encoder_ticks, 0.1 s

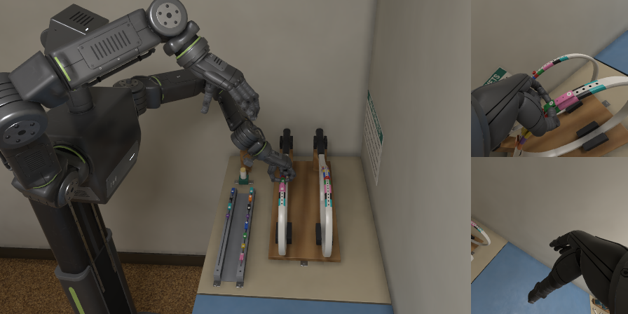R joints 161 30 -125 90 -60 76 -134, 484 -143 722, 0 0 -100, 100 0 0, 81, tips 13 -10 103, 18 89 104, 3 90 105, -11 90 102, -24 88 86. L joints 80 57 -102 115 32 -63 85, 535 222 271, 10 0 -100, -99 -12 -10, 4, tips 15 -27 89, 15 -49 92, 6 -38 52, -9 -36 47, -18 -35 42. Torso joints 890. Base. Camera 683 -836 1097, -23 80 -56, 97 22 -8
3878,2394,623,3068,1363,2911,527,81,13,-10,103,18,89,104,3,90,105,-11,90,102,-24,88,86,2963,2698,888,3361,2411,1334,3015,4,15,-27,89,15,-49,92,6,-38,52,-9,-36,47,-18,-35,42,890,0,0,2048

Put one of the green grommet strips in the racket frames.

3879,2394,623,3068,1363,2911,527,81,13,-10,103,18,89,104,3,90,105,-11,90,102,-24,88,86,2963,2698,888,3361,2410,1334,3016,9,15,-22,89,15,-54,91,6,-38,53,-9,-36,46,-18,-35,42,890,0,0,2048
